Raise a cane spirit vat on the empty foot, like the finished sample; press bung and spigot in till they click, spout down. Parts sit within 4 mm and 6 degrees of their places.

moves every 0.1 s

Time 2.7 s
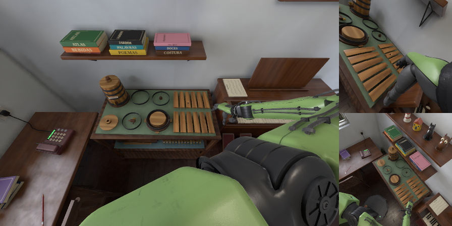C557 R582664348500600500460500591096t515488623i521606624m504606625r487607622e614558287

hold
Rm500498500
Ri498500500m500481499r500489501
Ri496500500m500456485r500458494
Ri495500500m502444462r502436467
Rm502457456r503447447
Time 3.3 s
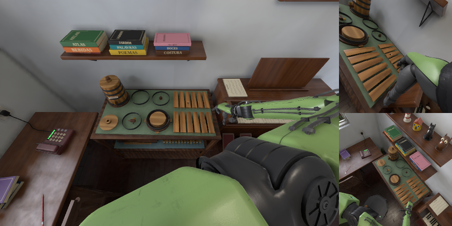C557 R582664348500600500460500591077t515488623i517605624m505554601r488552605e614558287

Ri498500500m502481467r502475456
Rr501496477
Rm500499493r500499493
Rt500501500i499499500m500500496r500500495
R501499503501502500500t500509501i499491501r500501496
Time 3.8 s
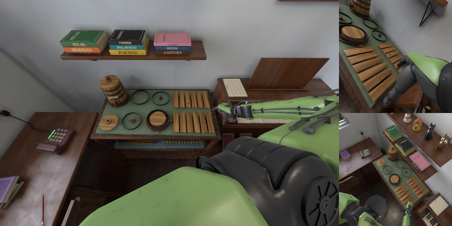C557 R582664348500600500460500592070t515489623i515604624m506544575r490539568e614558287

R503497508503504500500t500512501i500489501
R507495513505508499500t500515501i500485501
R510493518506511499500t500513500i500487500
R511491522507514499500t500513500i500487500
R513490523508516499500t500514500i500488500
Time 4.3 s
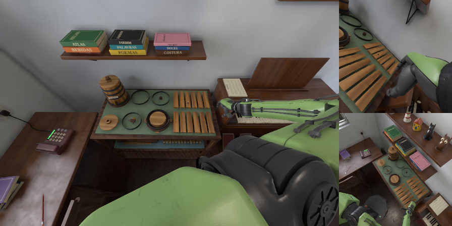C557 R587660358502599510479490597039t515509624i515583625m506544575r490540566e615561284

R514489522509517500500t500508500i500494500m500500499
R514489521509517501500t501521497i502481497m500500497r500500498
R514489519508517501500t500502500i500497500m500499500r500499500
R513490518508518501500t500502500i500496500r500500501
R512490517507518501500t500493501i499507501r500500501
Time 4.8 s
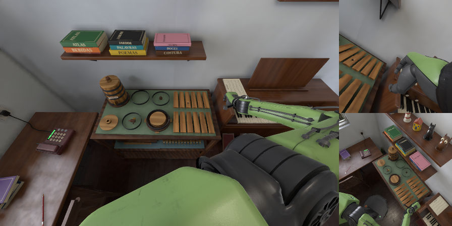C557 R595654369506597524512475596023t515520624i516572625m506543574r490540566e615570279

R512490515507518502500
R511491513507518503500t500498500
R510492512506517503500
R510492511506517503500
R508492510506518504500
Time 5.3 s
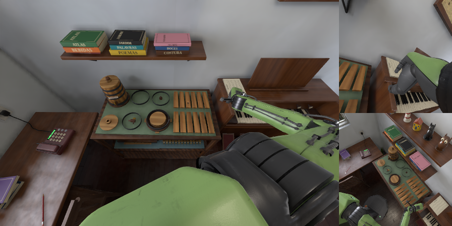C557 R601649375510594532544467583027t515518624i515576625m506543574r490540566e613580277

R507492508505518504500
R506493506505518504500
R504494505504518505500
R502495504504518506500
R500495503504517506500
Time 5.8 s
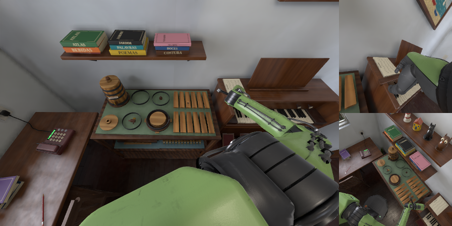C557 R603647378512593536573467560027t515518624i515576625m506543574r490540566e607591279

R498496501503517506500
R496496500502518506500
R494497500502517507500
R490498500502517508500
R488498499501517508500
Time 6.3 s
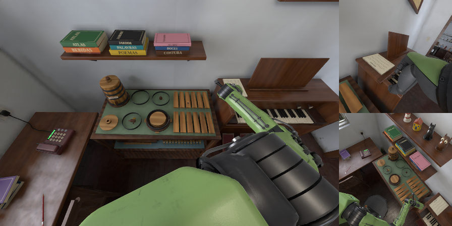C557 R599645379511593536592477531027t515518624i515576625m506543574r490540566e598600283

R484497498500517508500
R481497497499517508500
R479497498499516509500
R479496498498514508500
R481496498498511507500
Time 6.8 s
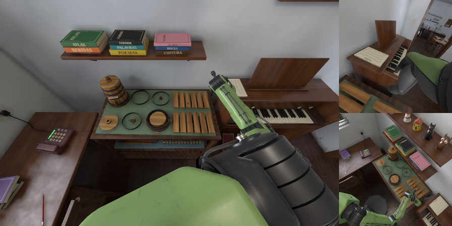C557 R589644377506595531600493503027t515518624i515576625m506543574r490540566e586607291

R485497498499508505500
R490498499499505503500
hold
hold
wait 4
R500501500
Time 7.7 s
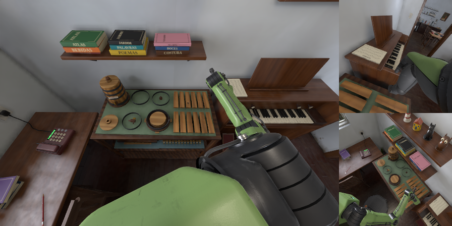C557 R585643377504595530600497497027t515518624i515576625m506543574r490540566e582609294

R500504500e500505500
R499509500e500511500
R499514500e500515500
R500518500e500518500
R500522500e500521500
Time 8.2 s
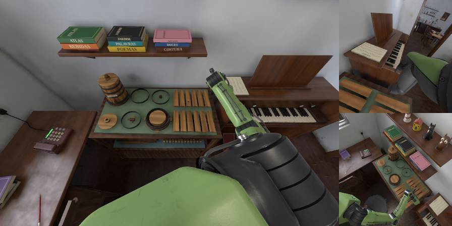C557 R585643377504595530600497497027t515518624i515576625m506543574r490540566e582609293

R499525500e499523499
R499527500e499523499
R500526500e499523499
R500523500e500522500
R499522500e500522500
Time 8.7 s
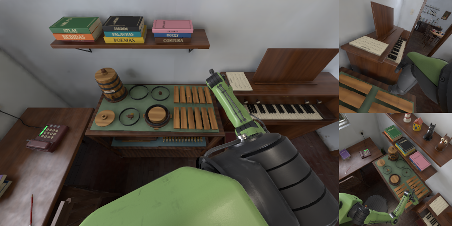C557 R585644377503595530600498497027t515518624i515576625m506543574r490540566e582609293

R499522500e500522500
R499522500e500522500
R500522500e500521500
R500522500e500522500
R500521500e500521500
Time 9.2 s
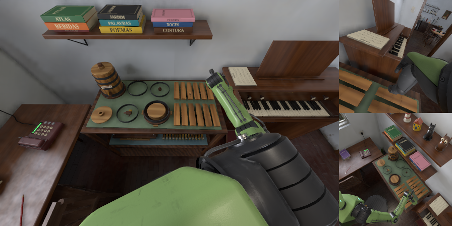C557 R585644377503595530600497497027t515518624i515576625m506543574r490540566e582609293

R499522500e500522500
R499522500e500522500
R499523500e500522500
R500523500e500522500
R500522500e500522500
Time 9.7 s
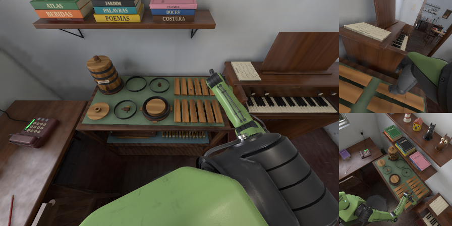C557 R585644377503595530600498497027t515518624i515576625m506543574r490540566e582609293

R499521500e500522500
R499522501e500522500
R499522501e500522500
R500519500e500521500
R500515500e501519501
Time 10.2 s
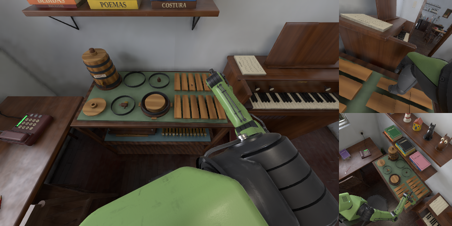C557 R585644377504595530600497497027t515518624i515576625m506543574r490540566e582609293

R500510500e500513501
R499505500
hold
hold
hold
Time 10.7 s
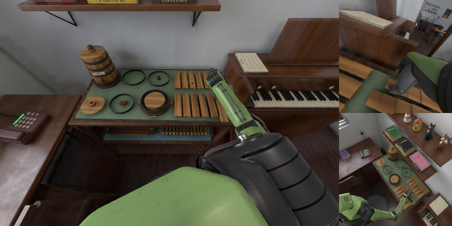C557 R585643377504595530600497497027t515518624i515576625m506543574r490540566e582609294

hold
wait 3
R500498500
R500492500e500492500
R500486500e500485500
R500485499e500484499
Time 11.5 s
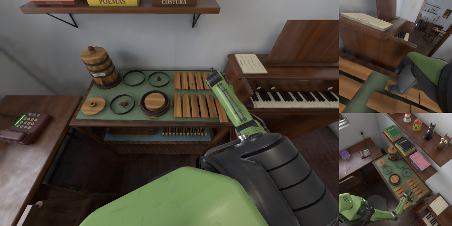C557 R585642377504595530600497497027t515518624i515576625m506543574r490540566e582608294

R500491499e500490499
hold
hold
hold
hold
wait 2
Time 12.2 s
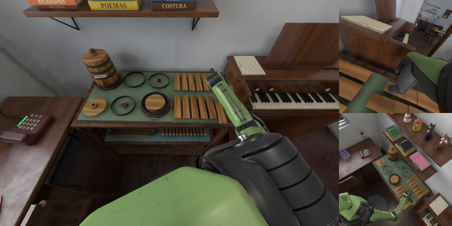C557 R585643377504595530600497497027t515518624i515576625m506543574r490540566e582609294

hold
hold
R499506493501500500500
R499513487502501500500
R500515484502501500500
R500513484502501500500
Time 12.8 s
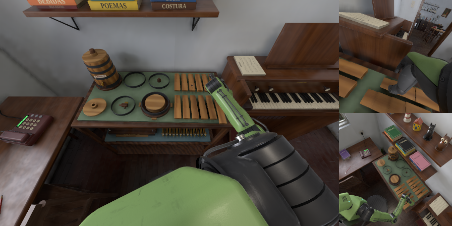C557 R585648372504594532600497496027t515518624i515576625m506543574r490540566e584610289

R499507490
hold
hold
R500501500
hold
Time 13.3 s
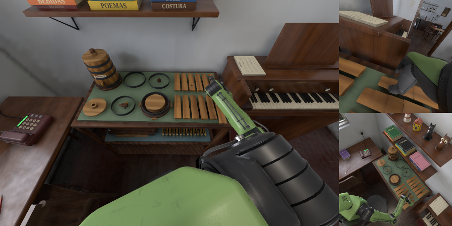C557 R585649370505594533600497495027t515518624i515576625m506543574r490540566e585611286

hold
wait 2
R500501500502500500500
R500502499504500501500
R501504499506499501500
R501506499506499501500
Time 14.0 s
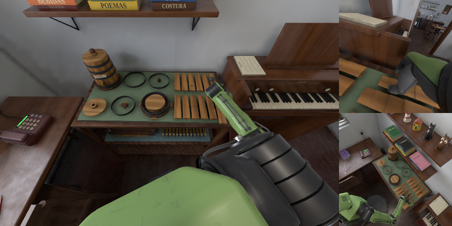C557 R585650370504592538600498496027t515518624i515576625m506543574r490540566e587610284

R500508499
R500509501500500501500
R500511500498500501500
R500511499497500501500
R500508499
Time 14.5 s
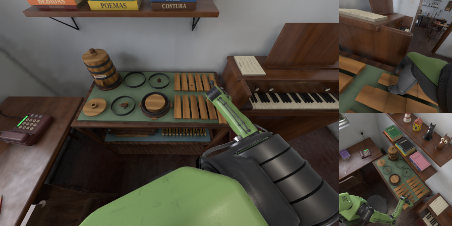C557 R585655370501592538600500496027t515518624i515576625m506543574r490540566e586612283

R500505501
hold
R499501500500500500500
hold
R500500500
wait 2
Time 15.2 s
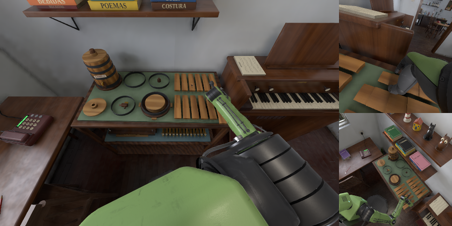C557 R585657370501593538600501496027t516518624i515576625m506543574r490540566e585612283

R500501500499500500500
hold
R500502500499500500500
R500502500498500500500
R500502500
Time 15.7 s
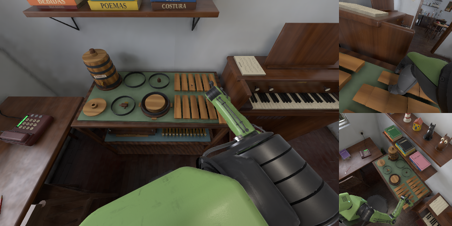C557 R585658370501594535600501496027t516518624i515576625m506543574r490540566e585612284

R500502500499500500500t499500500
R500503500499500500500
R500502500498500500500
R500502500
R500503500499500500500t499499501
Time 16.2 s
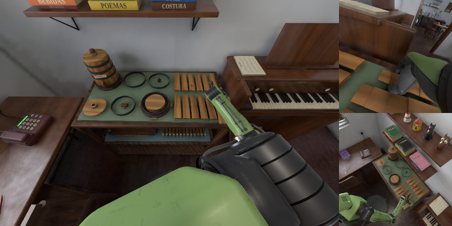C557 R585659370501594533600501496026t515519624i515576625m506543574r490540566e584613285

R500500500500500500500
Ri499499501
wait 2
Rt499497500
Rt500498500m500501500
R501501500499500500500t500502499i500496499
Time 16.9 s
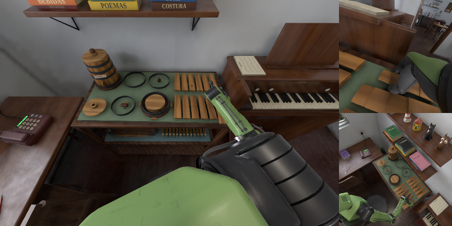C557 R585658370501594533600501496027t515518625i515576626m506543574r490540566e584613285

Rt500506500i500493500
hold
R500501499t500505500i500494500
Rt500503499i500495499m500500499
Rt500504499i500494499m500500497r500500497
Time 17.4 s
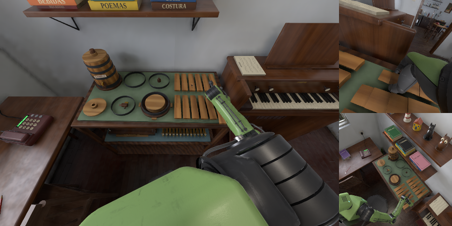C557 R585658370501595533600500496023t515520625i515572626m506544574r490540566e583613285

Rt500507499i500492499
Rm500500497r500500497
Ri501493499m500500497r500501497
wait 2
R500500500
R500496500e500496500
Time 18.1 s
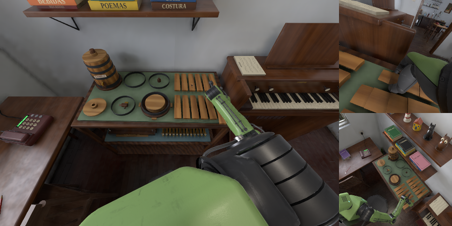C557 R585658370501595533600500496022t515520625i515572626m506544569r490541561e584613285

R500490500e500489500
R500482500e500482500
R500476500e500478500
R500471500e501476501
R500473500e501477501
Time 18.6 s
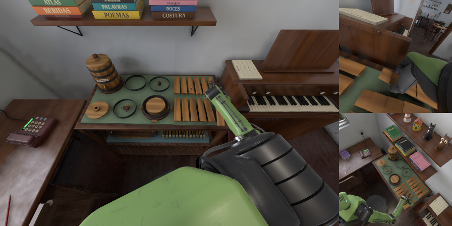C557 R585658370501595533600500496022t515520625i515572626m506544569r490541561e584613285

R500476500e500478500
R500477500e500478500
R500477500e500478500
R500478499e500478500
R500478499e500478500
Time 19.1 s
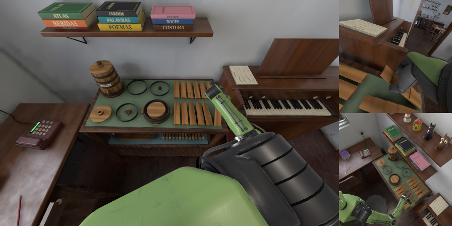C557 R585657370501595533600500496022t515521625i515571626m506544569r490541561e584613285

R500478500e500478500
R500479500e500479500
R500484500e499480499
R500490499e499487499
hold
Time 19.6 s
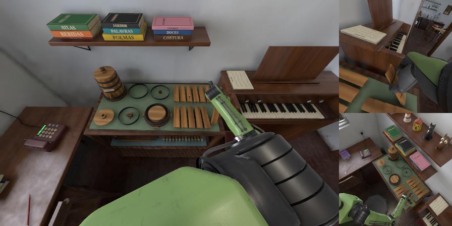C557 R585659370501595533600501496022t515521625i515571626m506544569r490541561e583613285

hold
hold
Rt501506499m500500499
hold
hold
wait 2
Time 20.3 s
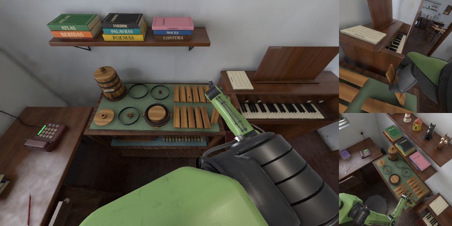C557 R585659370501595532600501496022t515521625i515571626m506544568r490541561e583613285

hold
Rt501508499i500492498
Rt502513498i501486497r500500499
R499497497499500499500t502519496i502481495m500501498r500501498
R498494494497500499500t502519495m500500497r500501497
R496490492496500498500t502520495i503481495
